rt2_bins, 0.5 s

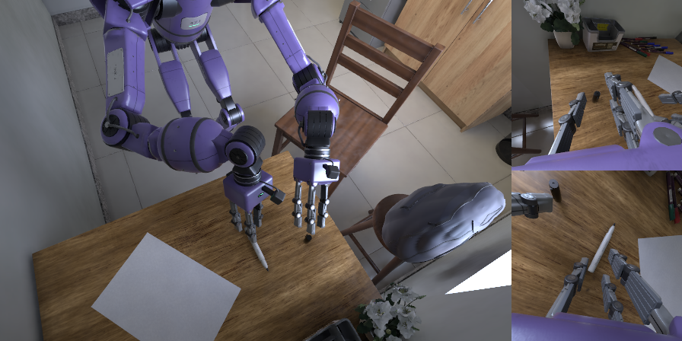R 777 -118 61, 38 -9 -92, 28 -94 20, 34. L 842 28 81, 72 -35 -60, -17 -93 34, 43. Camera 968 -247 776, -41 26 -88, 45 89 6

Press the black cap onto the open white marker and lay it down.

0 130 126 129 142 165 71 182 128 128 128 128 128 128 169
